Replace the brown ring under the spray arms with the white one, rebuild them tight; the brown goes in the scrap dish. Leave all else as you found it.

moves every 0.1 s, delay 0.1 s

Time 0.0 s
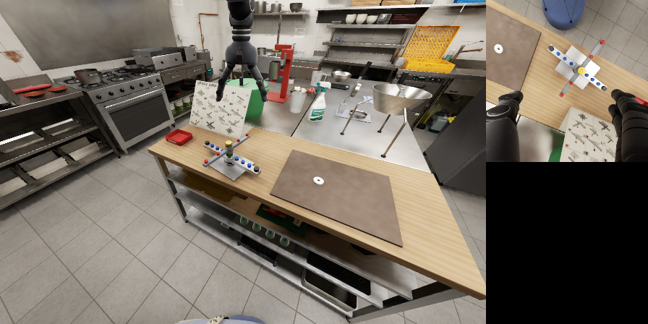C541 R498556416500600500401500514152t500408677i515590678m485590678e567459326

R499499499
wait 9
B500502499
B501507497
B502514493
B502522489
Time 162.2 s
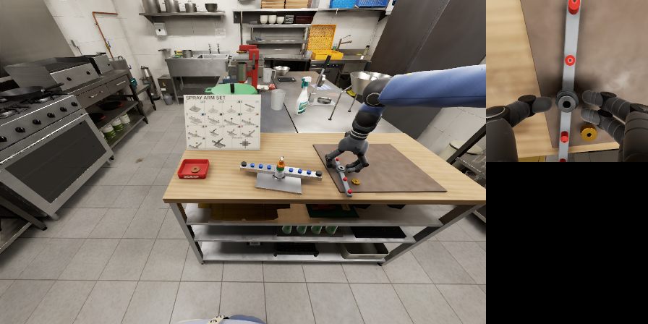C541 R615634391501600500598499479046t500465658i515533660m485534660e663510301

hold
R499499499
hold
hold
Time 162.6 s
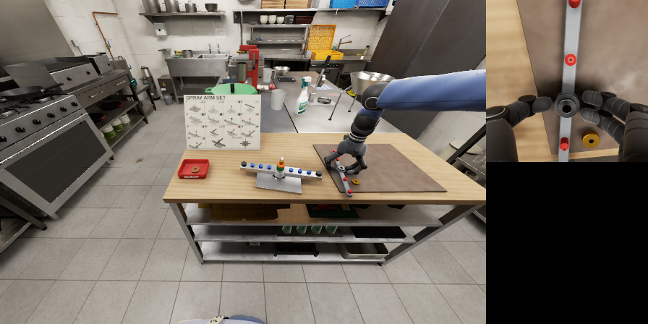C541 R616637390501600500598499479046t500465658i515533660m485534660e663511301

Rt500503500i500495500m500496500
Rm500495500
Rt500503500i500495500m500495500
Rt500506500i500495500m500495500
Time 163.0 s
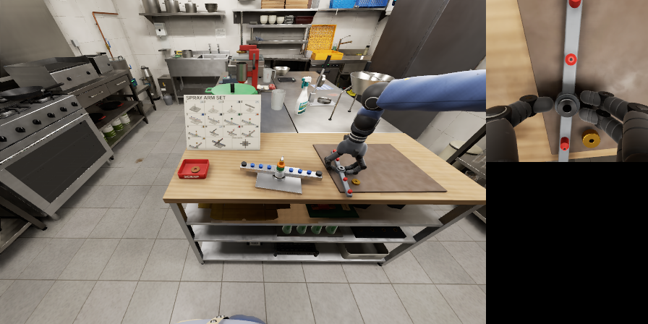C541 R615637390501600500598499479040t500467658i515529660m485530660e663511301

Ri500495500m500495500
Rt500501500i500495500m500495500
Ri500499499m500499499
Rt500503498i500497498m500497498
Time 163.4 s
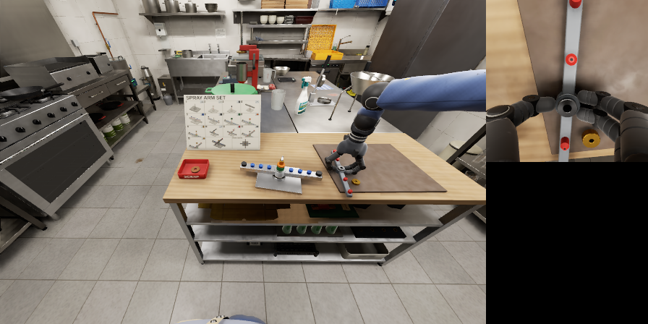C541 R615637390501600500598499479033t500470659i515525661m485526660e663511301

Rt500508496i500495497m500495497
Rt500509496i500494497m500494497
Rt500509497i500492498m500493498
hold
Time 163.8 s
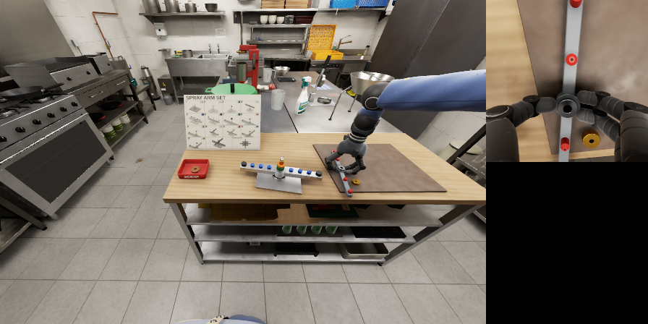C541 R615637390501600500598499479031t500472657i515525660m485525659e663511301

hold
Ri500492497m500492497
R499494499
R499486499
R499473499
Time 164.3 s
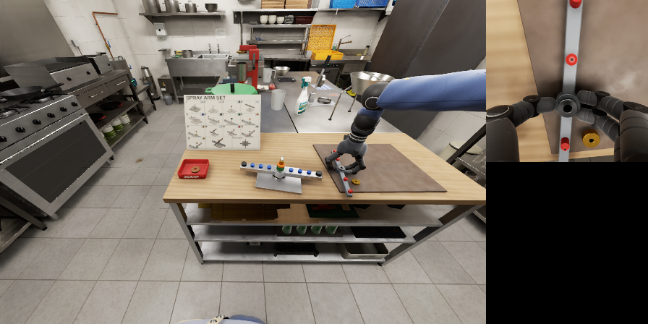C541 R615636390501600500598499479031t500472658i515525660m485525660e663511301

R499460499
R494453499e495479493
R486454498e492478496
R474460496e489480502
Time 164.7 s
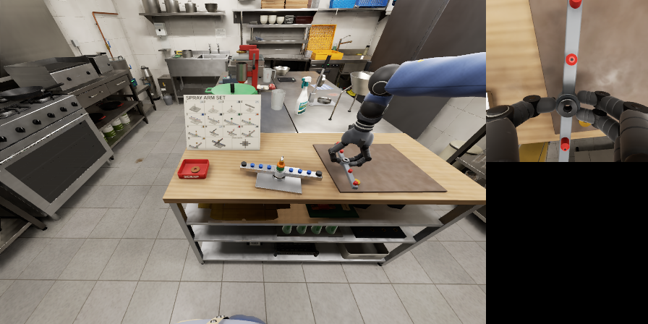C541 R615622390500600501598500479031t500472658i515525660m485525660e663504297

R462467495e486483508
R453472494e482484513
R449476493e481486514
R446480492e480487516
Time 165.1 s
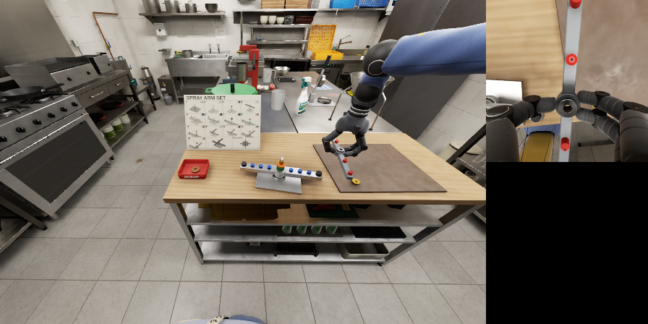C541 R600607389501600501598499479031t500472658i515525660m485525660e657496299

R445486492e478490519
R445492492e477493521
R444496492e476496523
R444498493e476497523
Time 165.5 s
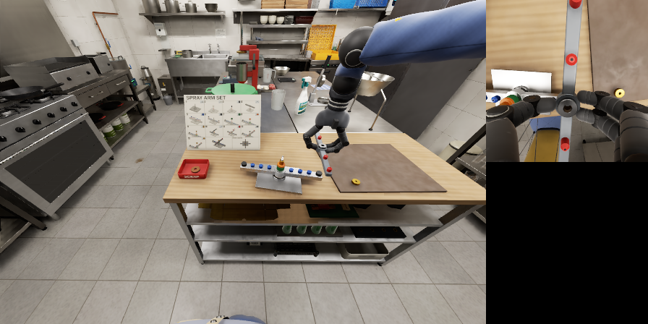C541 R577601386501600500598499479031t500472658i515525660m485525660e647490307

R443499493e473497524
R445499492e473497523
R450499493e474498521
R460499494e479500517
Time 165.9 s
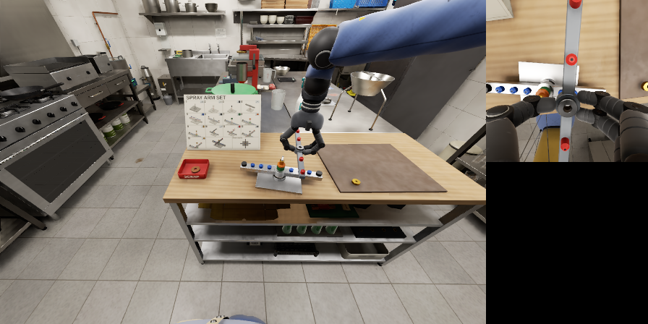C541 R554601384501600500598499479031t500472658i515525660m485525660e635487317

R472499496e486502512
R483498497e493502506
hold
hold
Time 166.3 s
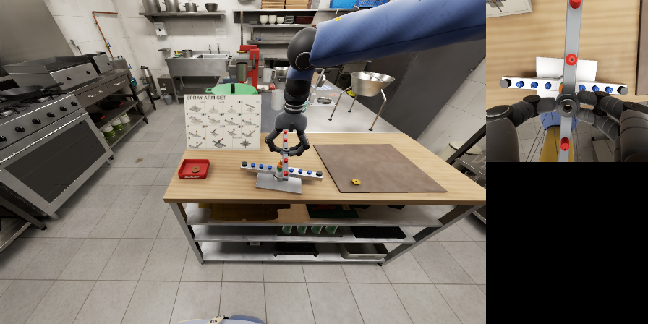C541 R541602382501600500598499479031t500472658i515525660m485525660e627486323

R499498499
hold
R498501499
R499505499
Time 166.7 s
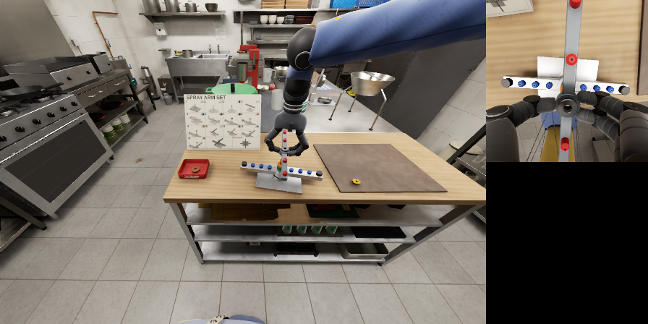C541 R540601382500600500598500479031t500472658i515525660m485525660e627486323

R499509498
R499510498
R499510499
R499509499
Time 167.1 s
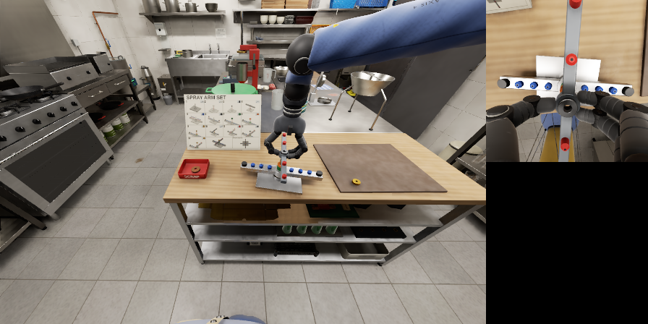C541 R540605382500600500598500479031t500472658i515525660m485525660e627488324

R499508500
R499507501
R499506501
R498505500
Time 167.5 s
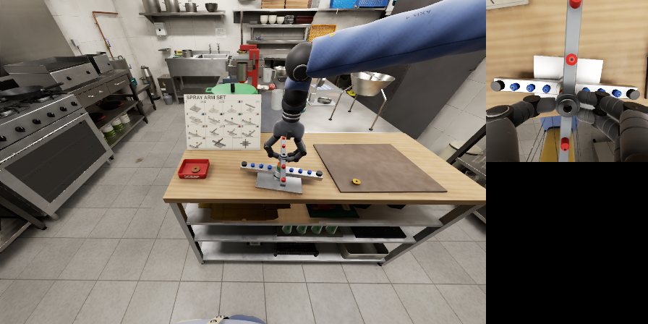C541 R540610382500600500598500479031t500472658i515525660m485525660e628491326

R498503499
hold
hold
R499498499
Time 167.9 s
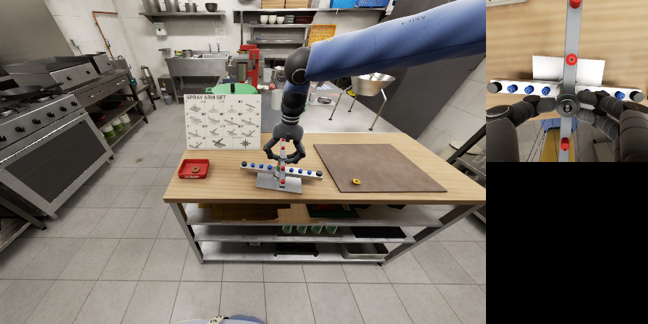C541 R540612382500600500598500479031t500472658i515525660m485525660e627492327

hold
R499501499
R499506499
R499509499
R499508499
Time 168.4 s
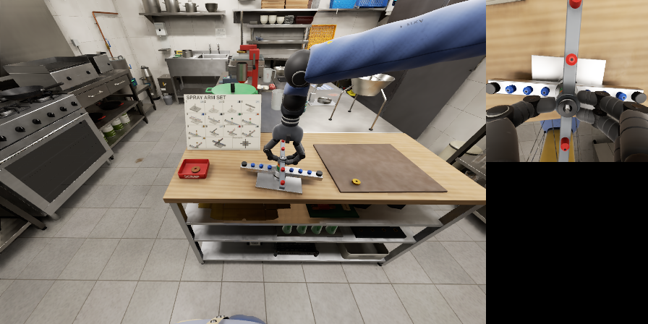C541 R540614382500600500598500479031t500472658i515525660m485525660e628493327

R499505499
Rt500508498i500491496e500501501
hold
hold
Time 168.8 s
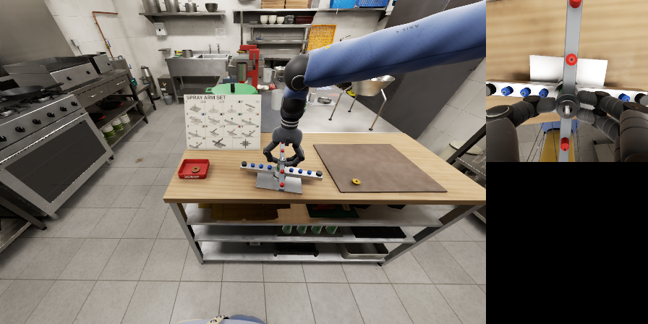C541 R540616382500600500598500479031t500472658i515525660m485525660e627494328

hold
R499500499500501500500t500504499i500496498m500496499
Rt500500499i500499500m500499500
Rt500498500i500502500m500501500
R499499499t500497500i500503500m500503500
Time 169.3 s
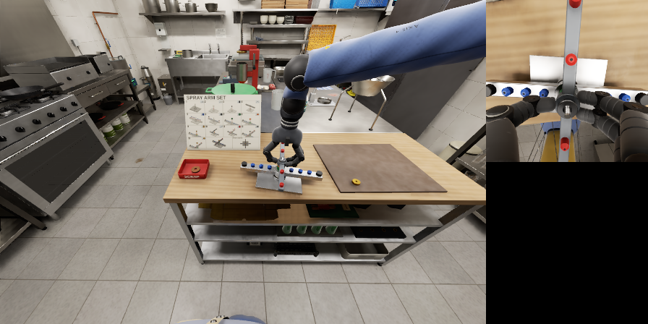C541 R540616382500600500598500479032t500471658i515525660m485525660e627494328

R499492499t500497500i500504500m500504500
R499483499t500494500i500508500m500507500
R499471499t500496500i500506500
R500465499
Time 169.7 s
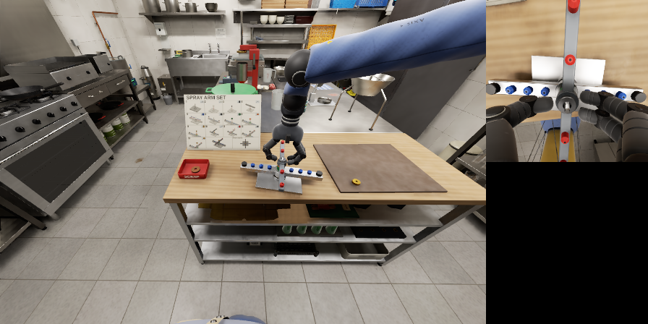C541 R540612382500600500598500479043t500466658i515531660m485531660e628493327

R505468498e504485487
R513477498500499500500e509489486
R525488497e518497484
R535496495t500501500e526504481
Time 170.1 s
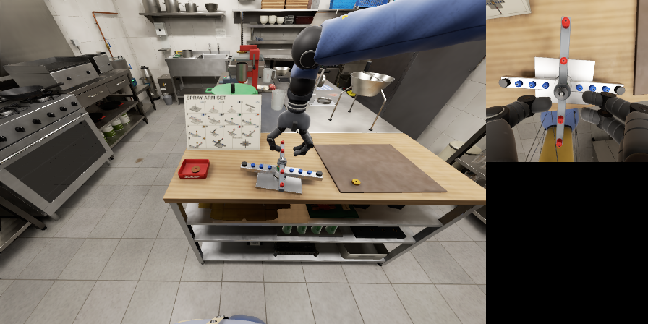C541 R545600382500600501598500479047t500464658i515533660m485533660e630486321

R544501493e531507477
R548503493500499500500
R550505493
R550507493500499499500
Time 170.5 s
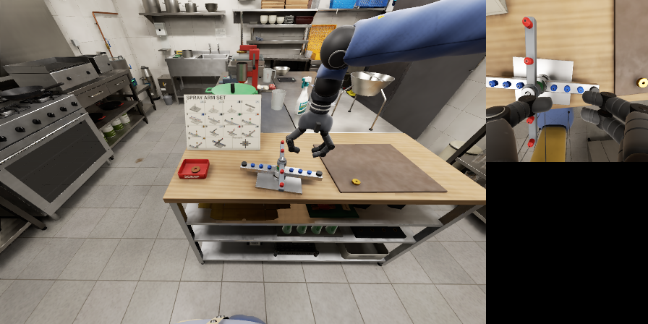C541 R564601379499600500598501480046t500465658i515533660m485533660e643488311

R550510493500499499500e529513476
R549512493500499499500e528513475
R548513493500499499500e527515476
R548513493500499499500e526517476
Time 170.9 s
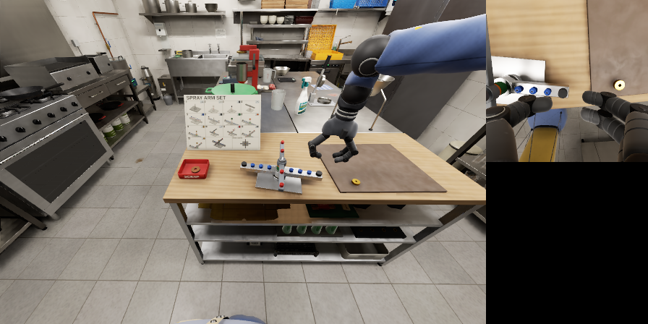C541 R586606376499600500598501482046t500465658i515533660m485533660e656494299

R548512493500499499500e525517475
R549512493500499499500e524517475
R548512493e522516476
R545512494e520516477
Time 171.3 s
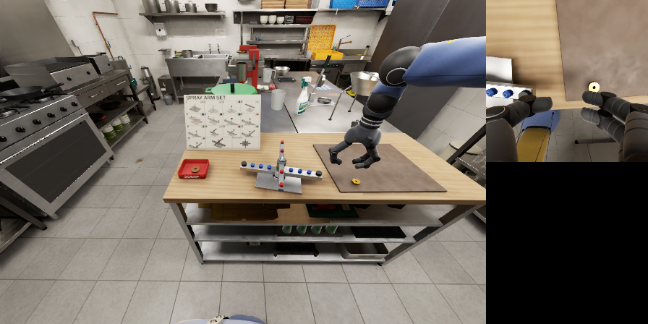C541 R608612374499600500599501483046t500465658i515533660m485533660e667501288

R537513495500499499500e516516482
R528514496e512514488
R516515497
R506513498
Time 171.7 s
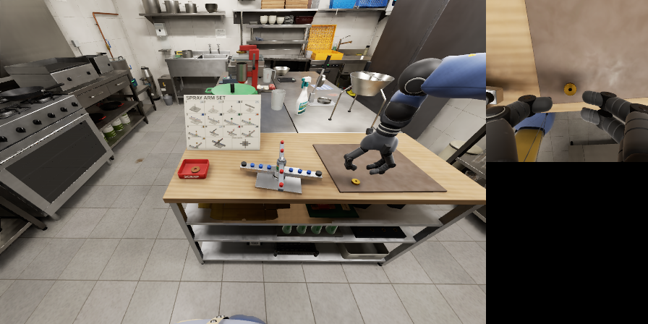C541 R623619372499600500599501484046t500465658i515533660m485533660e673507280

R501507499
hold
hold
R499504499t500502501i500496500m500496500
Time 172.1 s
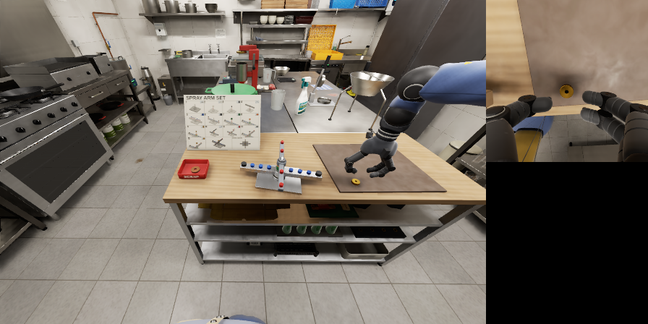C541 R624622371500600500599500484046t500465658i515533660m485533660e674509280

R499511500t500503501i500495500m500495500
R499519500t500502500i500499500m500499500
R499524500t500504499i500499499m500499499
R499523499t500502500i500499500m500499500e502511504
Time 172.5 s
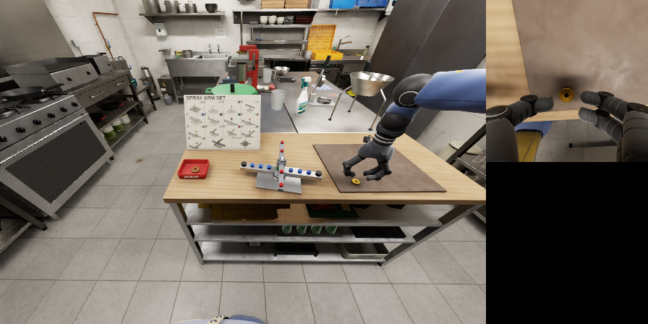C541 R624629372500600500599500484040t500468659i515530660m485530660e675511281

R499519499t500503499i500496499m500497499e501509504
R499513498t500505498i500494499m500494499e502506501
R498508499t500508497i500492498m500492498e502506501
R498503499t500499501i500502501m500501501
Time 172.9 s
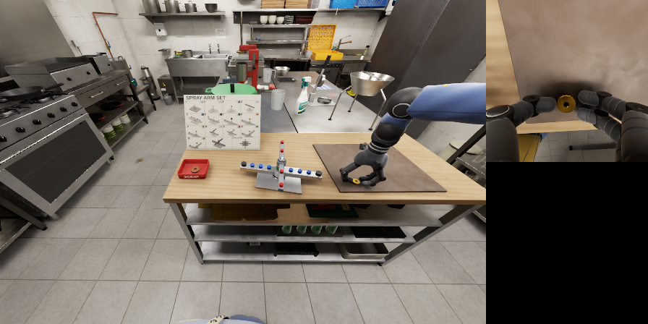C541 R624637371500600500599500484031t500473657i515526659m485526659e675514283

R499500499t500496502i500504501
Rt500494502
Rt500498501
Rt500506500i500496500m500496500
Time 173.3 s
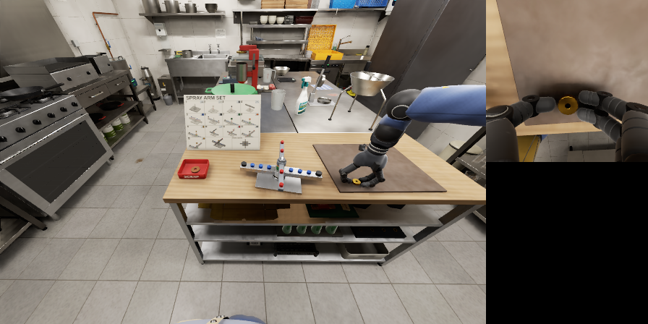C541 R624638372500600500599500484035t500470659i515528660m485528660e675515283

Rt500507500m500495500
Ri500495500m500495500
Rt500503500i500495500m500495500
Rt500497500i500495500m500495500
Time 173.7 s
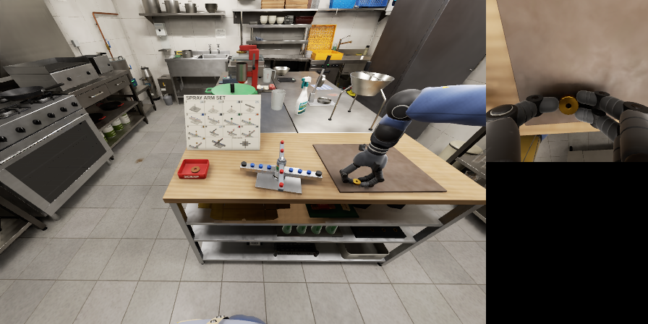C541 R624637372500600500599500484025t500476659i515524660m485523660e675515283

Ri500499500m500501500
Rt500502498i500499499m500499499
Rt500507497i500497498m500496498
Rt500510496i500493497m500492497
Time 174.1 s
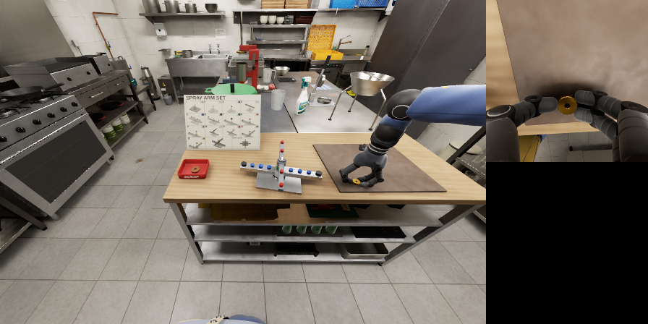C541 R624637372500600500599500484024t500475658i515521660m485522660e675515283

hold
Ri500493497m500492497
Rt500508497
hold
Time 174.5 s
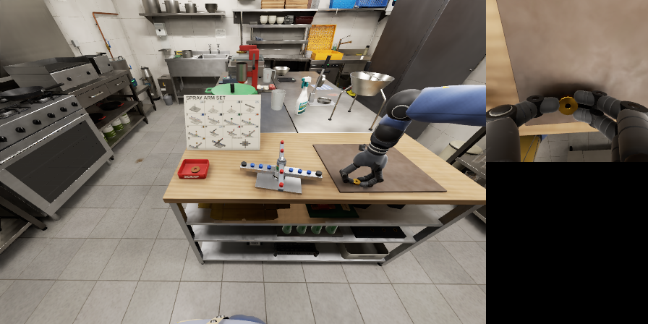C541 R624638372500600500599500484021t500477658i515520659m485520659e675515283

hold
hold
R499490499
R499479499
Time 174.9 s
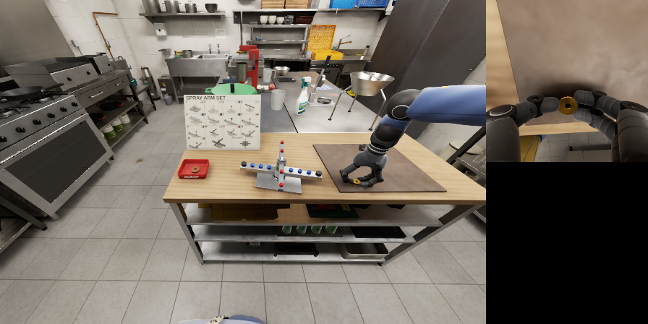C541 R624637371500600500599500484021t500477658i515520659m485520660e675515283

R498466499
R496458499e497483493
R489457501
R482462502500499500500
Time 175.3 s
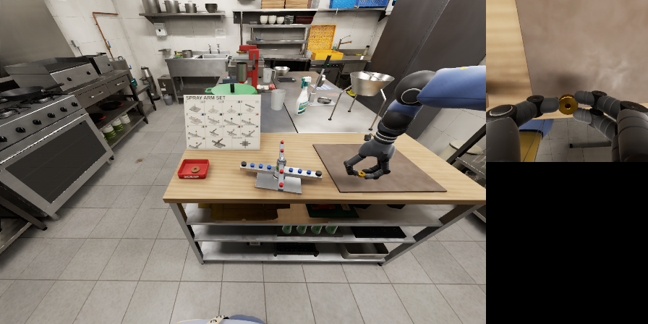C541 R623623372500600501599500484021t500477658i515520659m485520660e674510280

R478473502500494500500
R478483502499489500500
R475489502499486500500
R470491503500485500500e486488516
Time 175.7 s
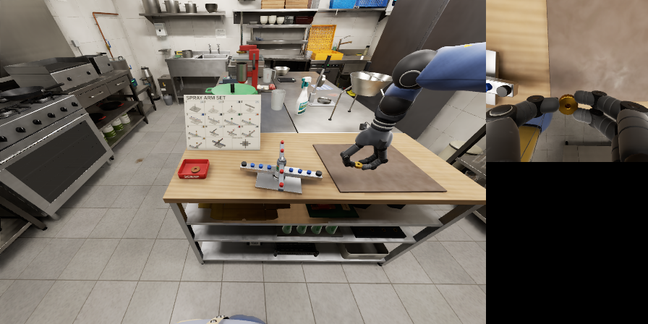C541 R615613373500600500600500492021t500477658i515520659m485520660e671503282

R463490503500484500500
R455488504500482500500
R453488504500481500500
R453488504500481500500e476485523
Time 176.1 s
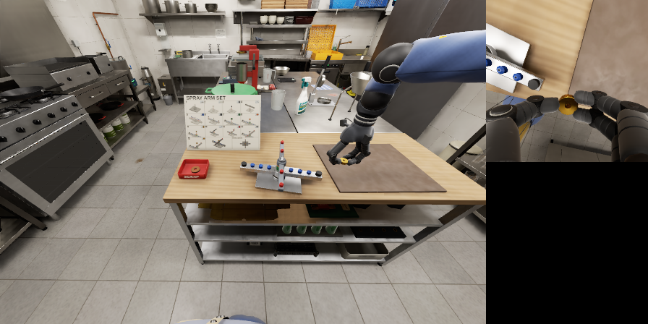C541 R597609375501600500598499521021t500477658i515520659m485520660e664497291

R454488504500482500500e475485523
R454488504500482501500e476488522
R460490504500483501500e479491519
R466492503500484501500e481493516
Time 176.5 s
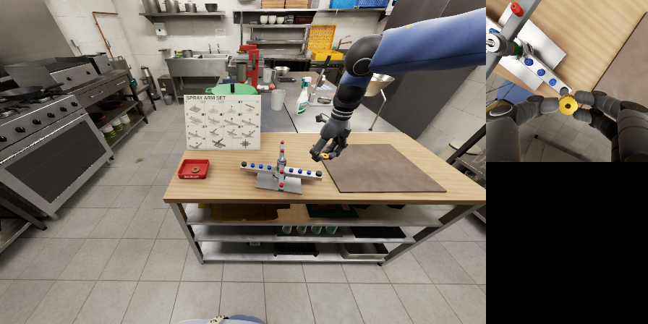C541 R578605377501600500589499547021t500477658i515520659m485520660e652490301

R466492503500485501500e481493516
R464494503500485501500e479494518
R458496504500485500500e474494521
R452497505500485500500e470494524
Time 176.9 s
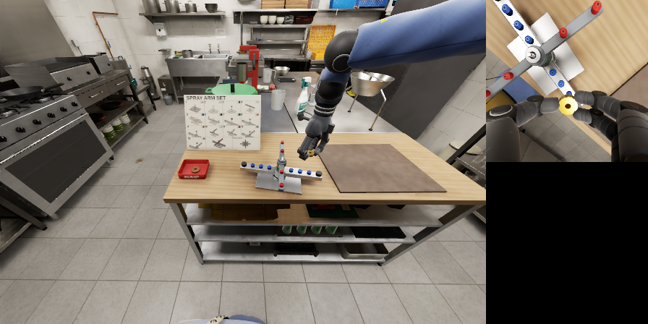C541 R564603379500600500575500566021t500477658i515520659m485520660e643486309

R451497505500484501500e469495524
R457498504500484501500
R468499502500488501500
R478499501500492501500
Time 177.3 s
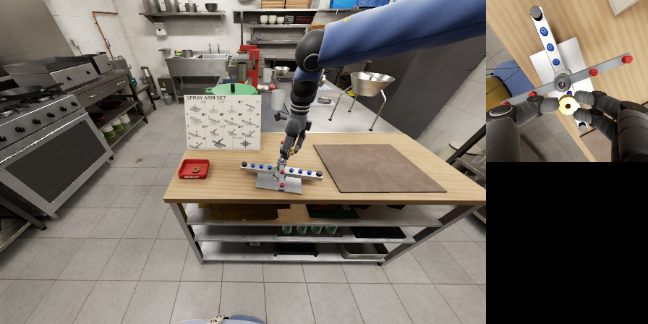C541 R545602382500600500558500581021t500477658i515520659m485520660e629482319

R489499500501496500500
R496498500501498500500
R499498499
hold
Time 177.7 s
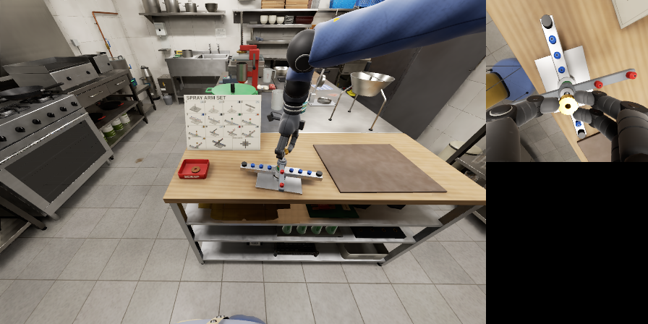C541 R541602382500600500553500585021t500477658i515520659m485520660e625482321

hold
hold
R498503499
R498507498
R498509498
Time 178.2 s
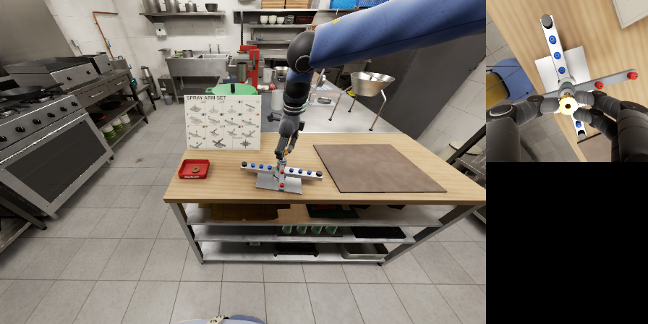C541 R540604382500600500553500585021t500477658i515520659m485520660e625482322

R498508498
hold
R499501499
hold
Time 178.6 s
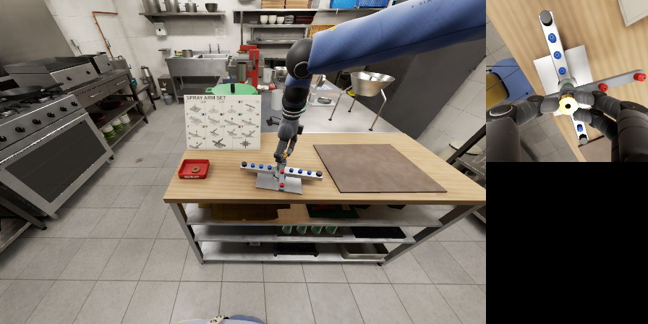C541 R540607382500600500553500585021t500477658i515520659m485520660e625484323

hold
R499501499
R499504499
R499504499
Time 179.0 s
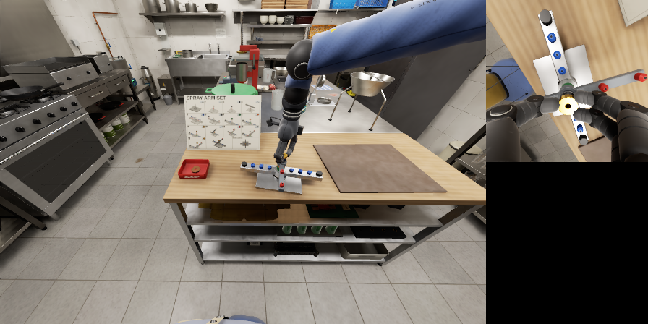C541 R540608382500600500553500585021t500477658i515520659m485520660e625485323

hold
hold
R499499499500504500500
R499499499500509500500
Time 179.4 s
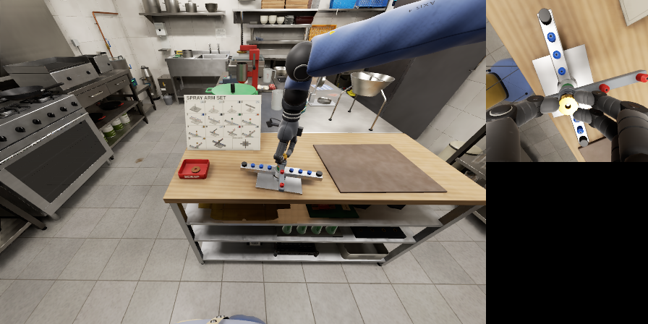C541 R540608382500600500554500584021t500477658i515520659m485520659e625485324

R499499499500517500500e501504501
R499499499500526500500
R499499499500536500500
R499499500500544500500
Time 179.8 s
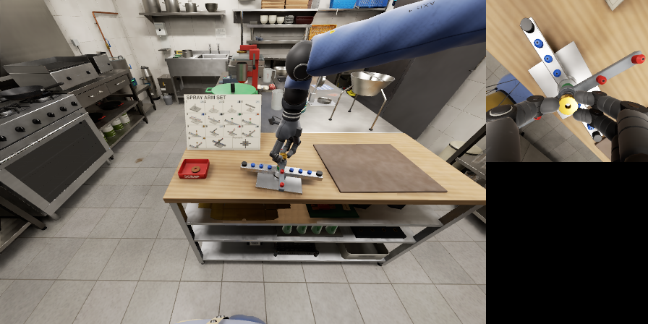C541 R540608382500600500573500569021t500477658i515520659m485520659e626486324

R499500500500548500500t500508496i500494499e504511505
R499499500500548500500
R498499500500548500500
R499500500500548499500e504512504
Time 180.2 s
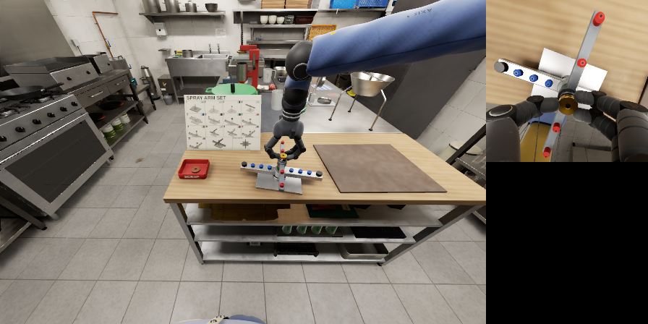C541 R540608382500600500600500498021t500477658i515520660m485520659e628491326

R499500500500549499500
R499499499500549500500e504510503
R499499499501548500500
R499500500501548500500
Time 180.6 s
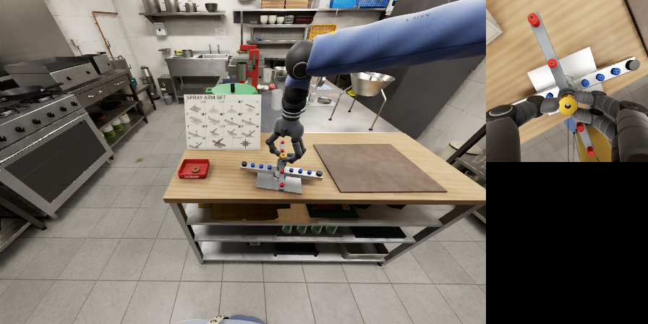C541 R540608383500600500573500432021t500477658i515520660m485520660e629495327

R499500500500549500500e504511503
R499499499500549500500
R499499499500548499500
R500500499500547500500e503510503
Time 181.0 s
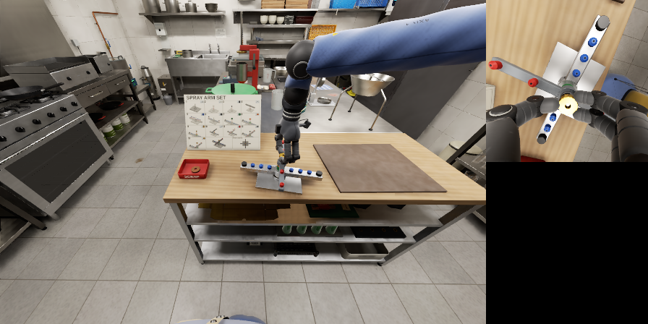C541 R541608383500600500510500400021t500477658i515520660m485520660e631498328

R499499499500546500500e500499499
R499499499500545500500e498492497
R499499499500546499500
R499500499500547500500e503506501
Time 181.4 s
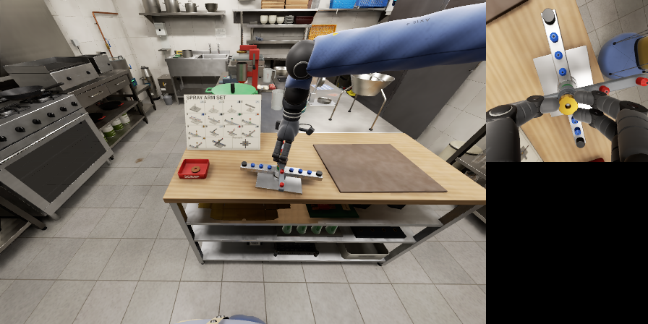C541 R541608383500600500444500417021t500477658i515520660m485520660e631498328

R500500499500547500500
R499499499500546499500
R499499499500545499500e498495499
R499500499501546500500e498489496
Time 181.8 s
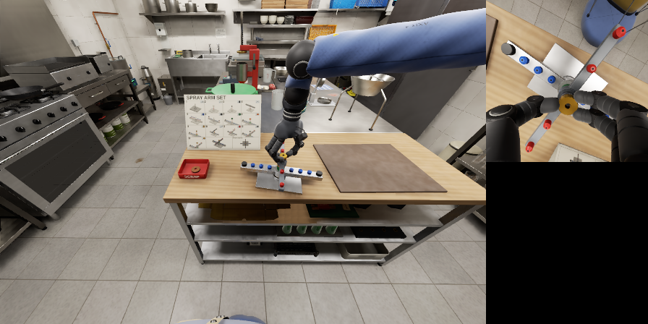C541 R541608382500600500404500473021t500477658i515520660m485520659e632501329

R499499498501547500500
R499499499500548500500e504509502
R499500499500549500500
R499499499500548499500e502507502
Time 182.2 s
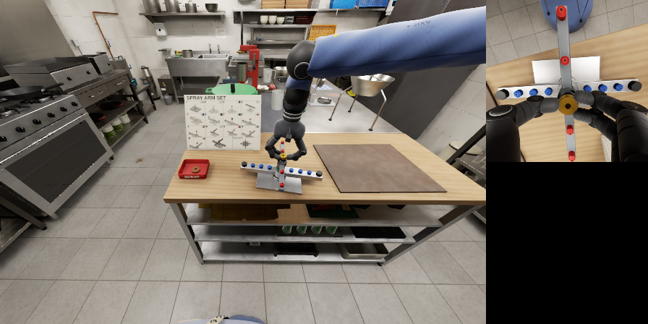C541 R541608382500600500409500542021t500477658i515520660m485520660e632499328

R499499499500546500500e496492498
R498499499500545500500i500493497e497491497
R498499499500546500500
R499500499500547500500e503509503
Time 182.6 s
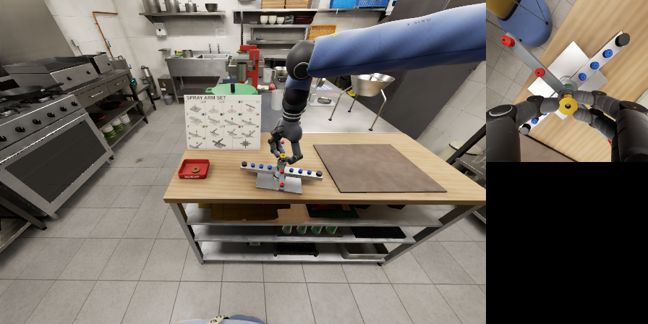C541 R541608382500600500457500590021t500477658i515520660m485520660e631498328

R499499499500538500500
R499499499500519500500
hold
hold
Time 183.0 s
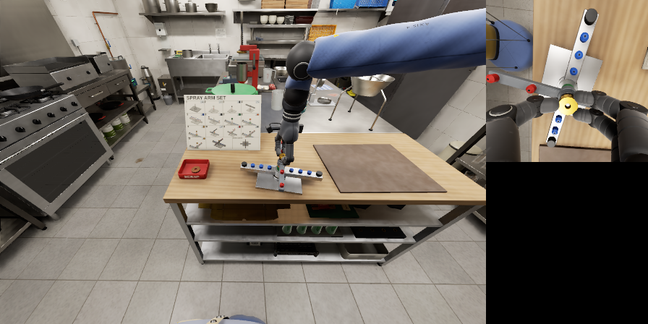C541 R540609382500600500499500600021t500477658i515520660m485520659e632501328

Rt500506497i500495498m500495498e498496499
R499499499500498499500t500502499i500498499m500498499e496492498
R499499500500491499500t500499500i500501500m500501500e497493498
R499499501500483500500t500498500i500502500m500502500
